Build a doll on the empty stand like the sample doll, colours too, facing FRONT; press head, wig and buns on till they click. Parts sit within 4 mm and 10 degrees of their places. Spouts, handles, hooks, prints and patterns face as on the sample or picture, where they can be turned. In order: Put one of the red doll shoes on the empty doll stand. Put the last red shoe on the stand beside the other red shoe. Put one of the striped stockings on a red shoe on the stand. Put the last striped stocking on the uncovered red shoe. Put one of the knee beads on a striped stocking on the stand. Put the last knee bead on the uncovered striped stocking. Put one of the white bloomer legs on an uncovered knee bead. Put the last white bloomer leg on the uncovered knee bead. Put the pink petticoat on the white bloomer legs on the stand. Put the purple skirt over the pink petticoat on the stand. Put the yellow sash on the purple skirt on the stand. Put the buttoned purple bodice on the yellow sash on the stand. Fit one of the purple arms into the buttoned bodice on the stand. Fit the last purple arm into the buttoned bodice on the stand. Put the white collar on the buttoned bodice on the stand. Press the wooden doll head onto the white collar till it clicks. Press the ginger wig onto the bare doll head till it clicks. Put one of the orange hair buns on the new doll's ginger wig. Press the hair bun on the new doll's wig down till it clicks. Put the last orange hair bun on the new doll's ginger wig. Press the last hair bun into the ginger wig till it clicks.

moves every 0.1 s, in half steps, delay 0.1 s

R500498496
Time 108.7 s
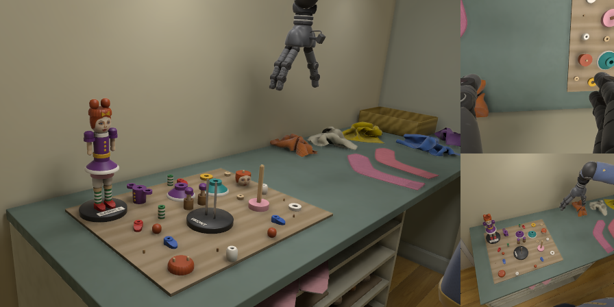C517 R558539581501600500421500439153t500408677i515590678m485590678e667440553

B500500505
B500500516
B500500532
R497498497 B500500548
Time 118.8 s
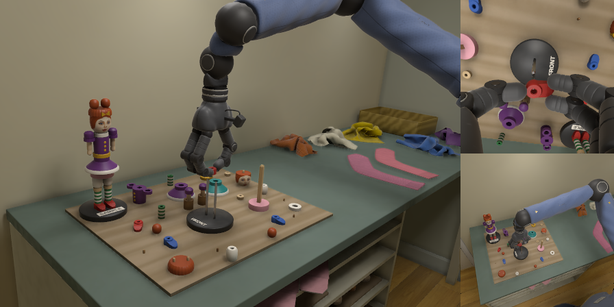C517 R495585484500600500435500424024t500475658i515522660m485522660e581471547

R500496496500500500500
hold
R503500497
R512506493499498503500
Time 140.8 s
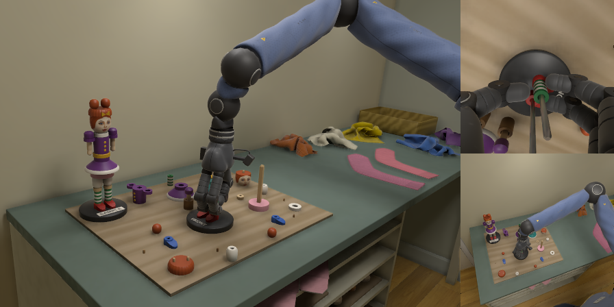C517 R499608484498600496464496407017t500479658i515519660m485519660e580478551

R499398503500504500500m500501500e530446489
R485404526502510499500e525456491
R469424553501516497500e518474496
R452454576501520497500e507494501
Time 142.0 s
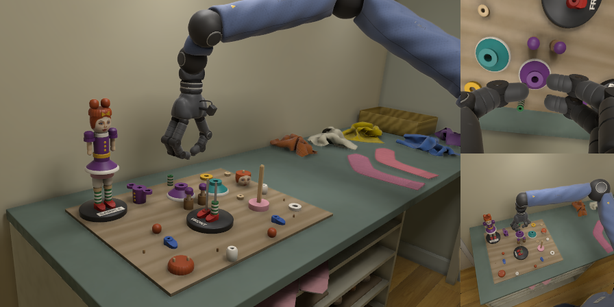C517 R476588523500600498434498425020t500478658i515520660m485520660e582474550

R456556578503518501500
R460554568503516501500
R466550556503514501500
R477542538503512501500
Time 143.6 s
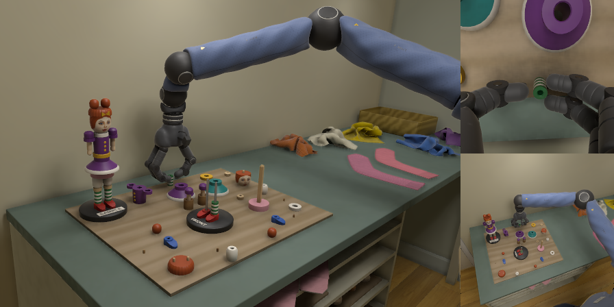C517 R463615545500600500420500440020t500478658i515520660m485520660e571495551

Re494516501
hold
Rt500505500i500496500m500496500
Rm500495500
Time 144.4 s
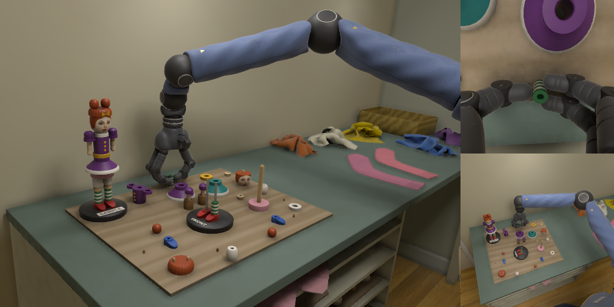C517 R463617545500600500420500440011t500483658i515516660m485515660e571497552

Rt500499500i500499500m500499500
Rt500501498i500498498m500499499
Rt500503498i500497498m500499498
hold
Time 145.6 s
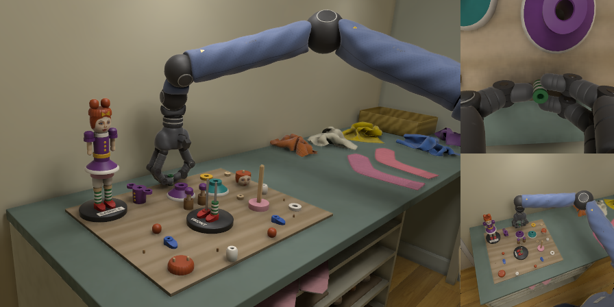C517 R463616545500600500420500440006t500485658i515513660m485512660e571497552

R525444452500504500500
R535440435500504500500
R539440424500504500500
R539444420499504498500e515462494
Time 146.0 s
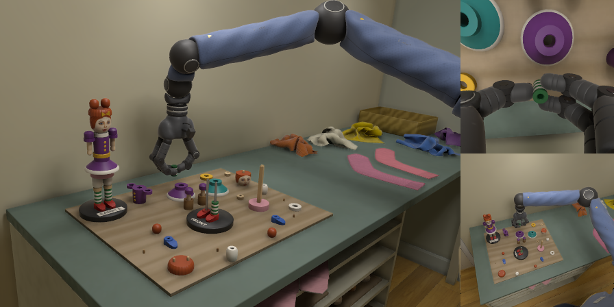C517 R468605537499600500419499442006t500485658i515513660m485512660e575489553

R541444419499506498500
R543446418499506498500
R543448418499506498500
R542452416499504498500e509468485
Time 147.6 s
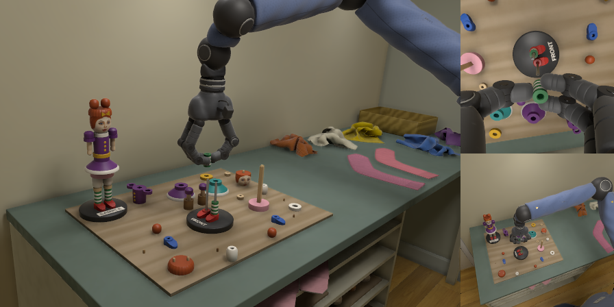C517 R493580489500600500413500452006t500485658i515513660m485512660e584467546

R506532493496500502500
R507536497496500502500
R504526498496500502500
R503514497
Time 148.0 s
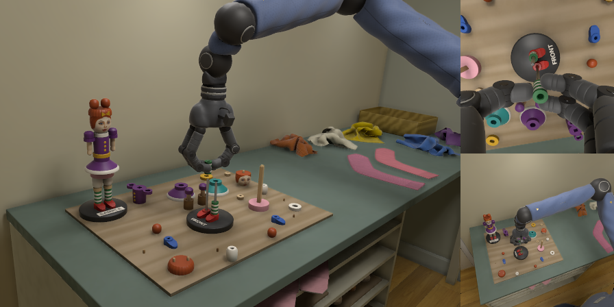C517 R494585488499600498413499451006t500485658i515513660m485512660e583471549

hold
hold
hold
R502500499
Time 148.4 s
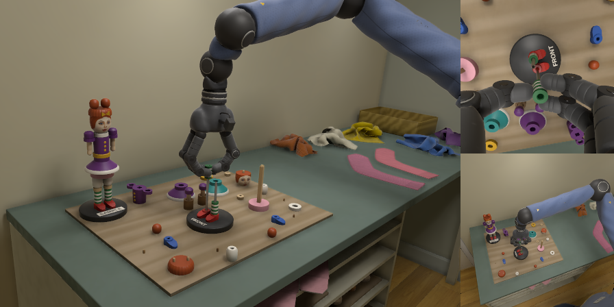C517 R494587488499600497413498451006t500485658i515513660m485512660e583472550

R500504500
R499508498
R501514497
R501526497e492514501
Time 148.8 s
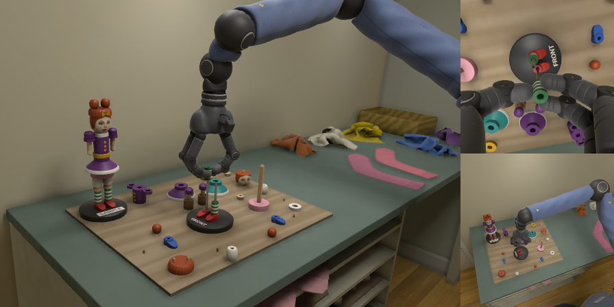C517 R494589488499600497413498452006t500485658i515513660m485512660e583473551

R501540497e488520503
R501552497
R501560497t500502499m500499500
R499558498
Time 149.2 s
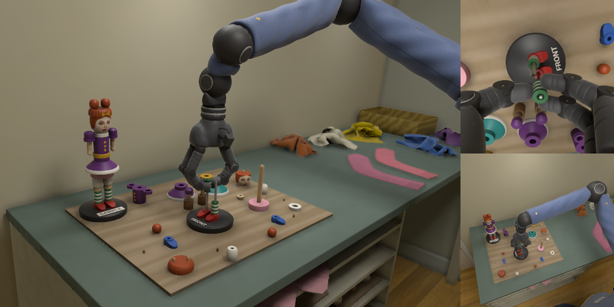C517 R494598488499600497413498451006t500485658i515513660m485512660e581477551

R501552497
R501538497
R502526499t500502499i500498499e492516501
Rt500501500i500499500
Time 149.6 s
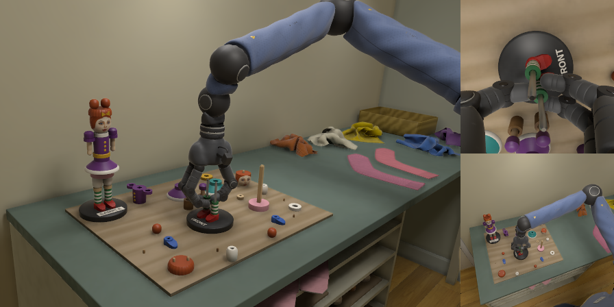C517 R494609488499600497413498451006t500484658i515513660m485512660e578484553

R501500497t500499500i500501500m500501500
Rt500497500i500502500m500502500
Rt500496500i500503500m500504500
Rt500495500i500505500m500505500
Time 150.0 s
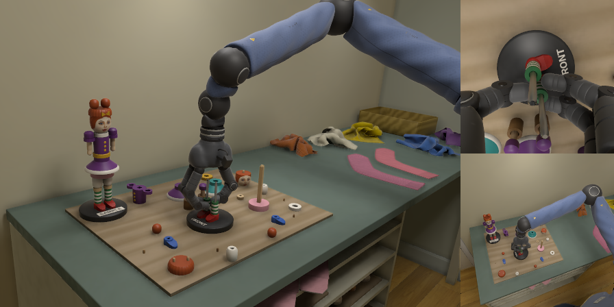C517 R494609488499600497413498451009t500482658i515514660m485513660e577484552

Rt500497500i500506500m500506500
Ri500504500
hold
hold
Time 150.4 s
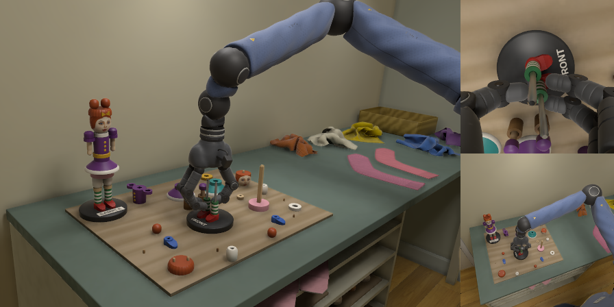C517 R494609488499600497413498451018t500479658i515520660m485519660e577484553

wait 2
R501470497
R501440497500498500500t500498500i500502500m500502500
R502412499
R505404502502496499500e526448489
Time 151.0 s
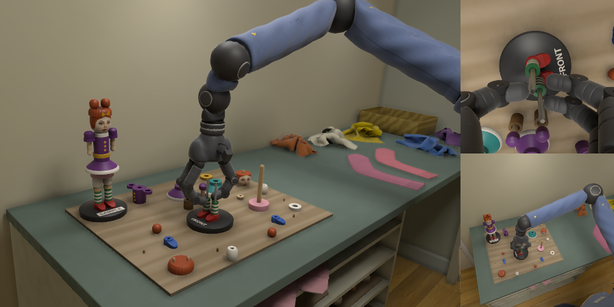C517 R494604488499600497413497451019t500479658i515520660m485520660e579481552

R511416515502488499500e531448495
R522442530502482499500e534462509
R533478551502472499500e541480530
R542502567502464499500e545492539
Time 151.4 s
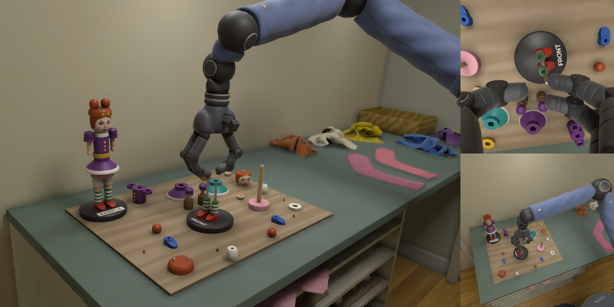C517 R496588492499600498417498445022t500477658i515522661m485521660e586471553

R547518573502462499500e546500545
R548522575502462499500e547502547
R549526577502460499500e547504547
R551532576504460498500e547508547
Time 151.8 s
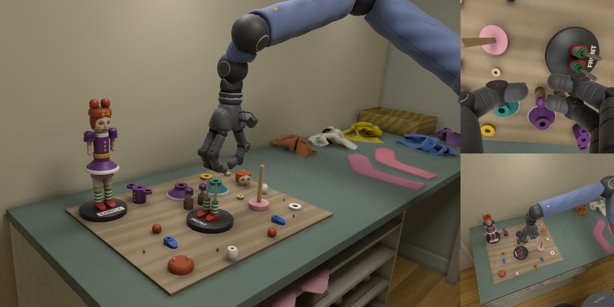C517 R505590507499600498434498425022t500477658i515522661m485522660e596469562

R547540571504460500500e540514541
R540550561503464501500e531520537
R529562542502474499500e513530529
R518566525502486499500e494538522
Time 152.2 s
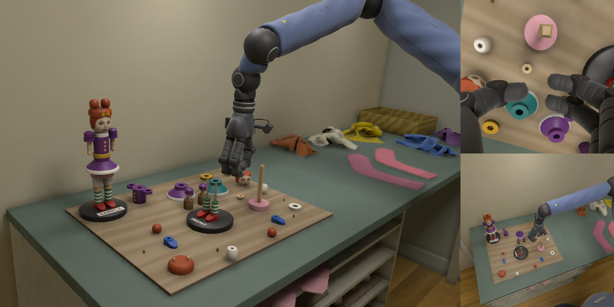C517 R515599522499600500458499409022t500477658i515522661m485522660e606471571

R507558510e487534515
R503540501500498500500
R503520497
hold
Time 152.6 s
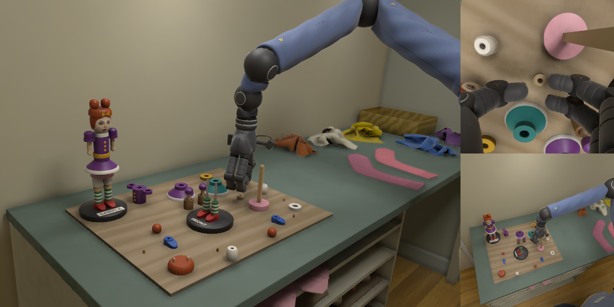C517 R517611526500600500464500407022t500477658i515522661m485522660e604477574

hold
hold
R500510496
R499522494
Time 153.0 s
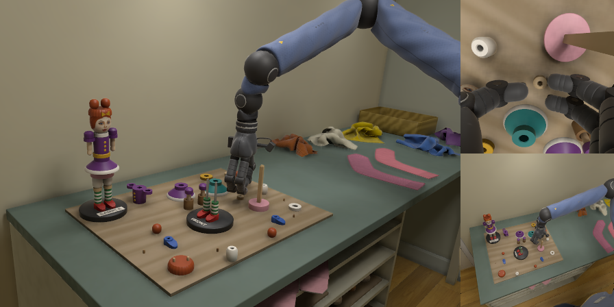C517 R517612526500600500464500407022t500477658i515522661m485522660e604478574

R500526496
R501518497
R501508497503500501500
R501500497
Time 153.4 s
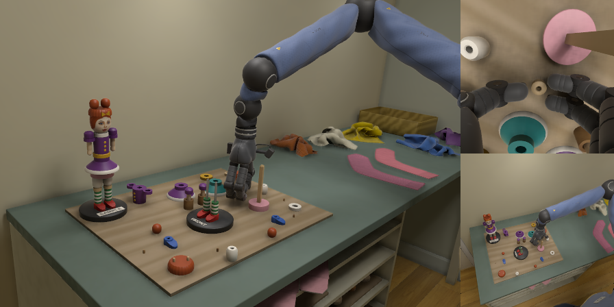C517 R517617525500600500465500407022t500477658i515522661m485522660e602481575

hold
Rt500505500i500495499m500496500
Rt500506500m500495500
Ri500495500m500495500
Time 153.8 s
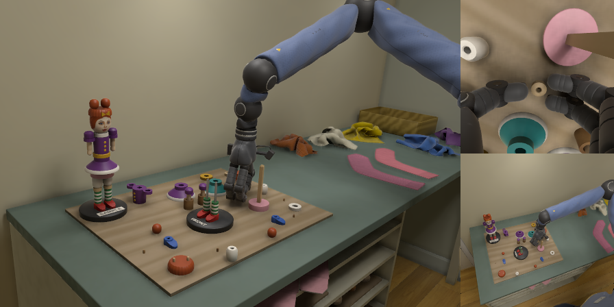C517 R517617525500600501465501406021t500478658i515521660m485521660e602481574

Rt500504500i500495500m500495500
Ri500495500m500495500
Rt500503500i500495500m500495500
Rt500498500i500495500m500495500
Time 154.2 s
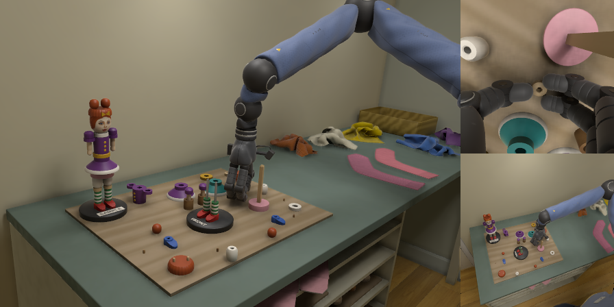C517 R517617525500600501465500406009t500484659i515515660m485515660e602481574

Ri500494500m500494500
Ri500494499m500494499
Rt500501500i500499499m500499499
Rt500504499i500498498m500498498
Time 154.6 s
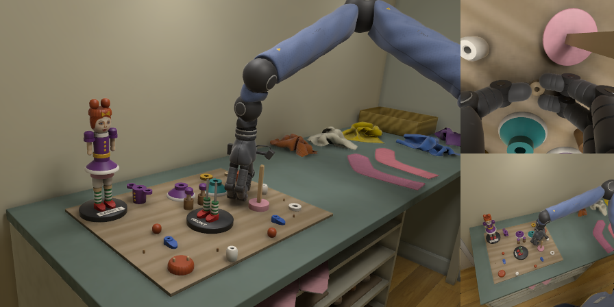C517 R517617525500600501465500406008t500481659i515511661m485511661e602481574

Rt500505498
Rm500497498
hold
hold
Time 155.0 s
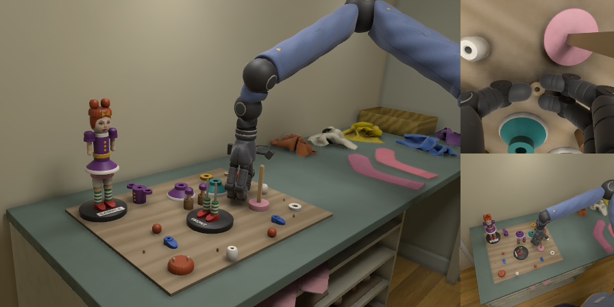C517 R517617525500600501465501407008t500482659i515512661m485512661e602481574

R501482497
R499460494500498500500e508480494
R490436478500494500500e505464481
R482424458500490500500e494458467
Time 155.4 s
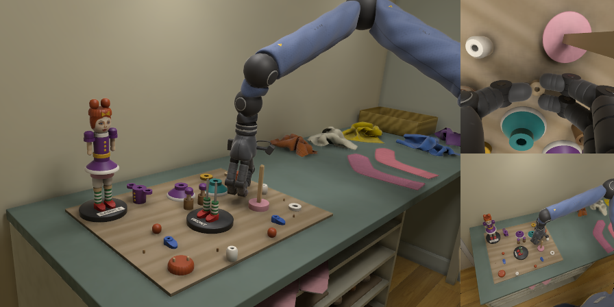C517 R517612525500600500465500406008t500482659i515512661m485512661e603479574

R470422437500486500500e478460455
R464430422500484500500e465464445
R458438414502482499500e456468439
R456444410502482499500e454472435
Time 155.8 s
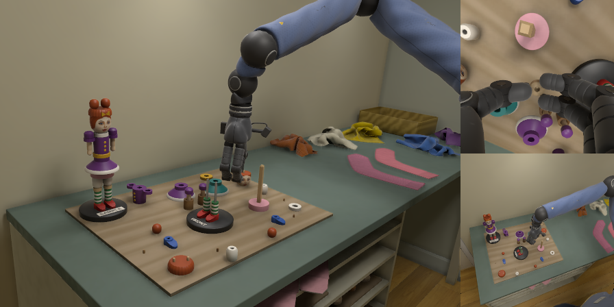C517 R510598512499600500475500403008t500482659i515512661m485512661e600469565

R457446407500480500500e455474432
R457450407500480500500e457476432
R460458413500482500500e457482436
R464470422500486500500e460490443
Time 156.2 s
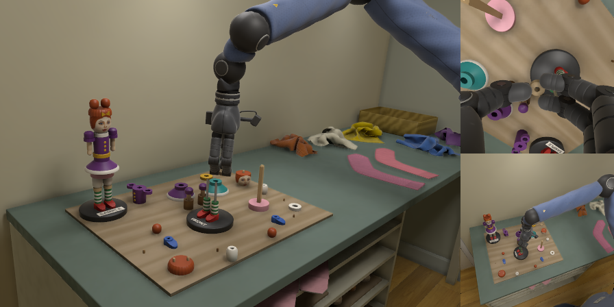C517 R501587493500600501489501401008t500482659i515512661m485512661e591463550

R472486442498488501500e469498459
R483500462498488501500e478504475
R492502482501492502500e487506490
Re493506499
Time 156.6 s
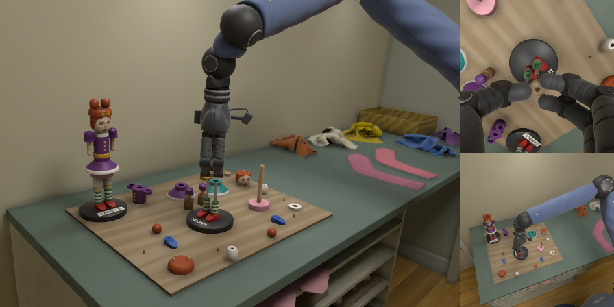C517 R496585482500600501498501400008t500482659i515512661m485512661e584461540

hold
hold
R509502500
R516506502499500498500
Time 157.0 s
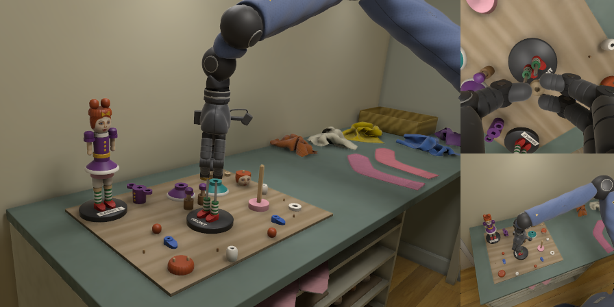C517 R496585482499600501498501400008t500482659i515512661m485512661e584461540

R516508502
R511510500
hold
hold
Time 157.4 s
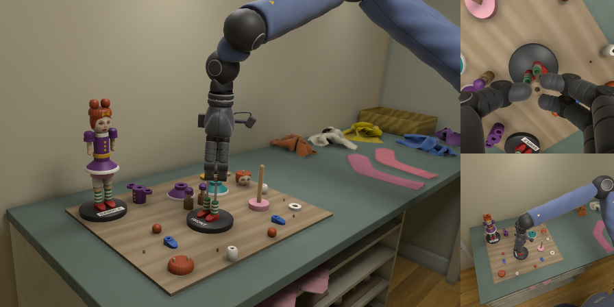C517 R498588483500600501498501400008t500482659i515512661m485512661e585462542

hold
R501498497
hold
R501500497
R502504499
R502508499
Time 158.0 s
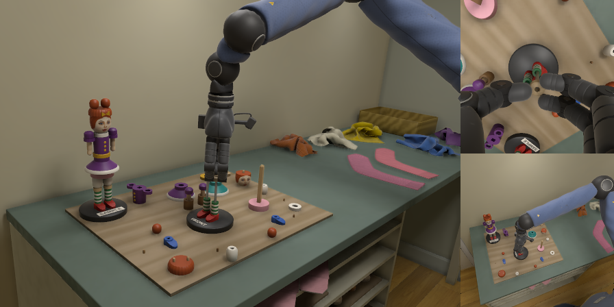C517 R498588483500600501498501400008t500482659i515512661m485512661e584462542

R501512497
R501520497
R501532497
R501544497e483526501
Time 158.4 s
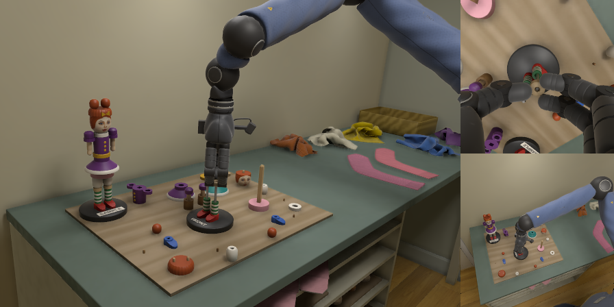C517 R499592483500600501499501400008t500482659i515512661m485512661e583464543

R501548497
R501538497
R501524497i500497498
R501510497t500502498i500500498m500500498
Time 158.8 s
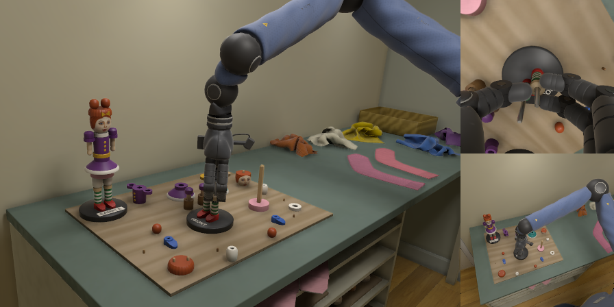C517 R499601483500600501498501400008t500482659i515512661m485512661e580469543

Rt500499499i500505499m500505499
Rt500496500i500508499m500508499
Rt500495501i500508500m500508500
hold
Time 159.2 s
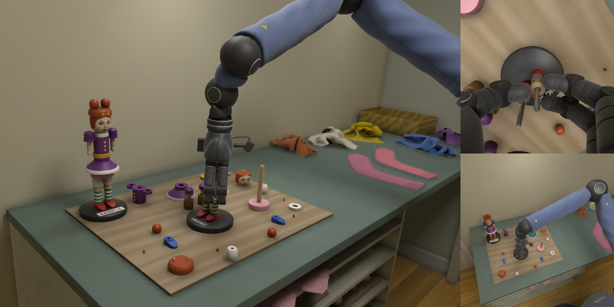C517 R499602483500600501498501400015t500480658i515517660m485517660e580470544

hold
hold
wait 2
R501472497502498499500
R502444499502496499500
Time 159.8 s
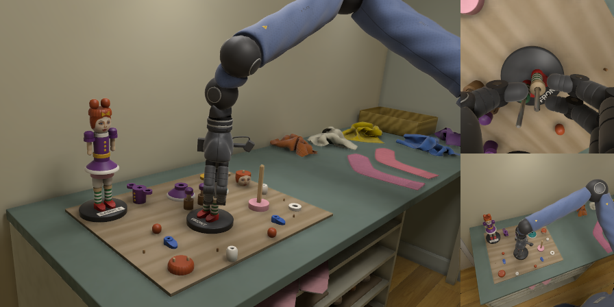C517 R499602483500600501499501400022t500477659i515521660m485521660e580470544

R502422504500494500500e525458493
R503420512500490500500e531456495
R504438529500480500500e531464502
R505466546500470500500
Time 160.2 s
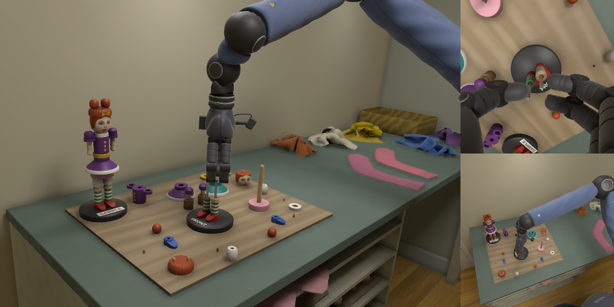C517 R499587485500600501505501400022t500477659i515521660m485521660e585462542

R507492565500466500500
R508508577500464500500
R510516583500462500500e526500530
R511516585502460499500e524502529
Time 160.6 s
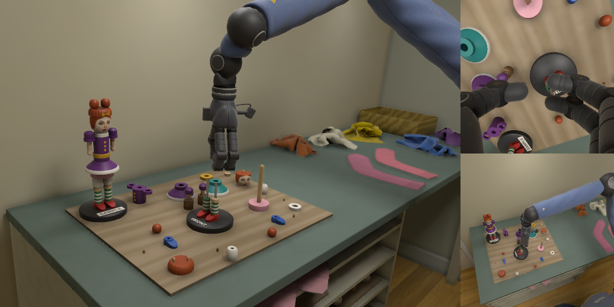C517 R500586500500600500529500404022t500477659i515521660m485521660e592459547

R510518583502460499500e520524546
R509520581502462499500e518538556
R508522584500462500500e520548561
R510522583501462502500e521542554
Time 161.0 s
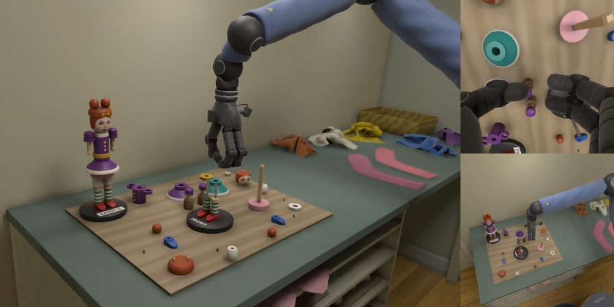C517 R502590517500600500555500417022t500477659i515521660m485521660e597462556

R510522583503462501500e521544552
R510522583503462501500e517544549
R508526584502462499500e516552552
R509528586502462499500e520552550
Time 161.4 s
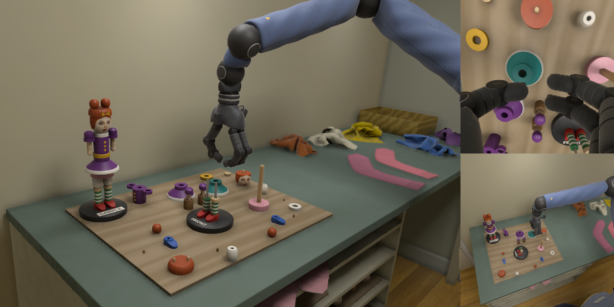C517 R504596535500600500576500435022t500477659i515521660m485521660e603471568

R509530586500460500500
R509528586500460500500
R508526584503462501500e517538534
R510528583503464501500e515544535
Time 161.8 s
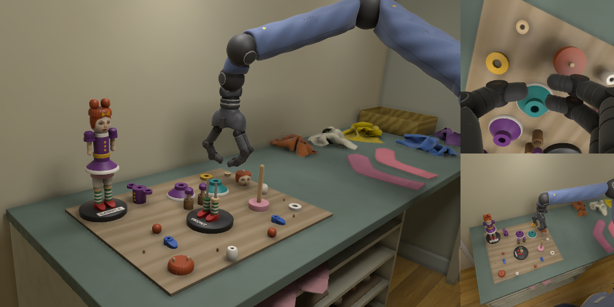C517 R505602554500600499591500459022t500477659i515521660m485521660e607478576

R511532580502466499500e514544531
R507532571502468499500e509550531
R506528548503470501500
R504524529503472501500
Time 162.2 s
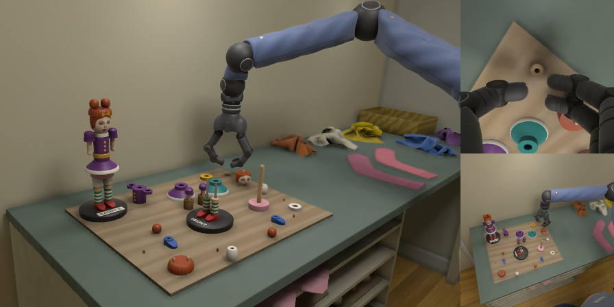C517 R507609570500600500598500482022t500477659i515521660m485521660e611487583

R501510508501482502500
hold
R501496497
R501498497502500499500
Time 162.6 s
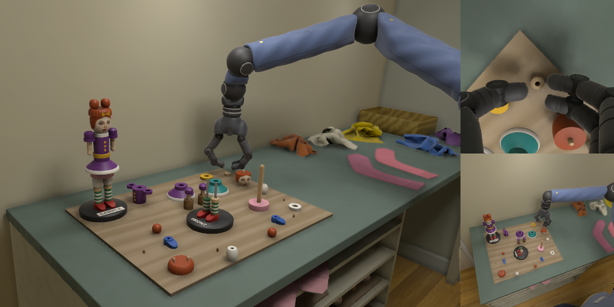C517 R507612572500600500600500493022t500477659i515521660m485521660e612489585

hold
R499498498
R499508498500500500500
R498520496
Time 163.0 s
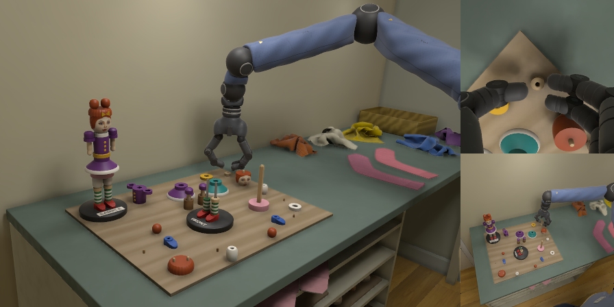C517 R507612573500600500600500493022t500477659i515521660m485521660e611489584

R500526496
R500520496
R501508497
R501500497
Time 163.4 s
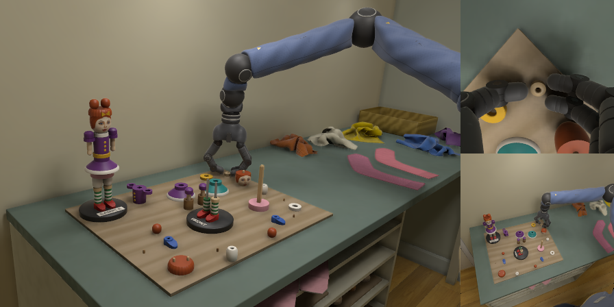C517 R507618572500600500600500493022t500477659i515521660m485521660e610492585

hold
Rt500507500i500495500m500495500
hold
Ri500495500m500495500
Rt500504500i500495500m500495500
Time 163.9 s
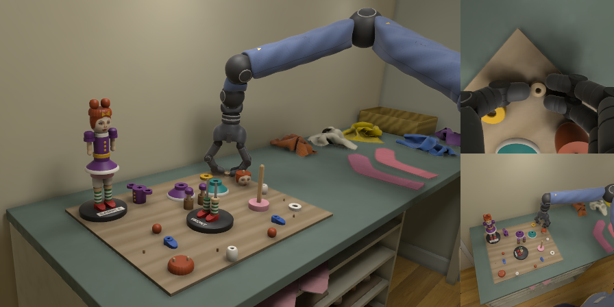C517 R507618572500600500600500493014t500482659i515518660m485518660e610492585

Ri500495500m500495500
Rt500498500i500495500m500499500
Rt500500499i500499499m500499499
Rt500502497i500499498m500497497
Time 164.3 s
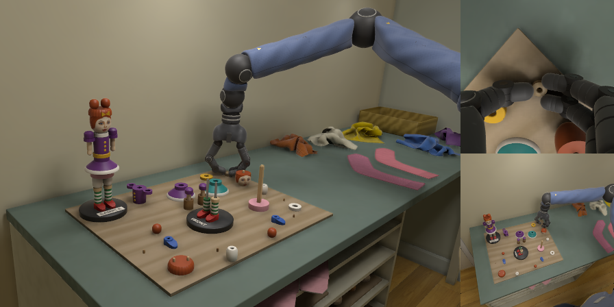C517 R507617572500600500600500493009t500484659i515514661m485515661e610492585

Rt500502498i500501499m500498498
Rt500503499i500499500m500497499
hold
hold
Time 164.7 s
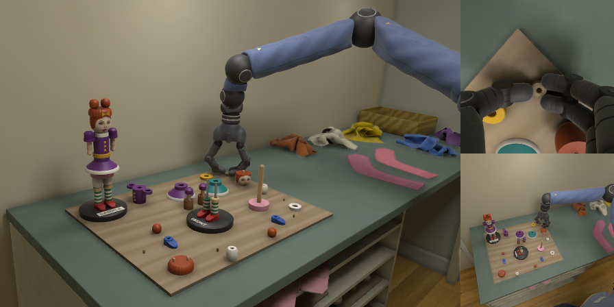C517 R507618572500600500600500493009t500484658i515514660m485515660e610492585

R500482496500496500500i500498499
R499468492500492500500
R496456476500482500500
R496454456500474500500
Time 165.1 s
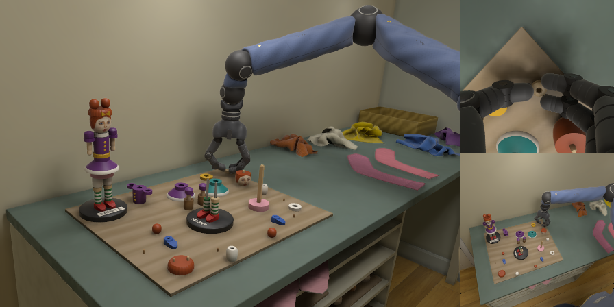C517 R506614571500600500600500497009t500484658i515514660m485515661e610490585

R491452430502468499500
R490450413502468499500e476462465
R487450401500466500500e472462460
R487452401499464498500e474464461
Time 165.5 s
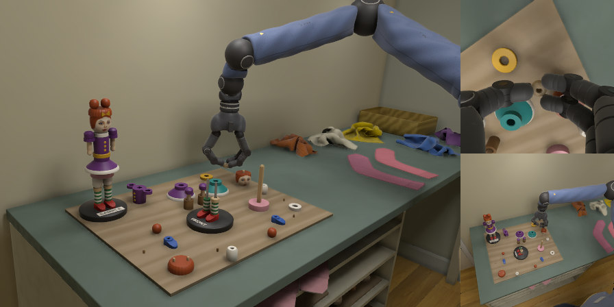C517 R505604557500600501598500520009t500484658i515514660m485515661e608483579

R487454401499462498500e470470461
R485454402500462500500e471468458
R488456403500464500500e472468456
R487458401499464498500e469470455
